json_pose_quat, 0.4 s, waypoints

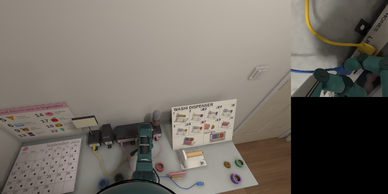R 505 -77 33, 45 0 -89, 89 -4 45, 27, tips 0 30 105, 15 9 138, -16 9 137. Base. Camera 108 -15 913, 67 -12 -74, -18 -98 0
{"arm": {"position": [0.505, -0.077, 0.033], "rotation": [0.161, 0.700, 0.676, 0.168], "gripper": 0.027, "thumb": [0.000, 0.030, 0.105], "index": [0.015, 0.009, 0.138], "middle": [-0.016, 0.009, 0.137]}, "base": [0.000, 0.000, 0.000]}

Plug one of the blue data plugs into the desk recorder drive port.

{"arm": {"position": [0.515, -0.077, 0.033], "gripper": 0.012, "thumb": [0.000, 0.030, 0.106], "index": [0.000, 0.001, 0.126], "middle": [-0.001, 0.001, 0.126]}}
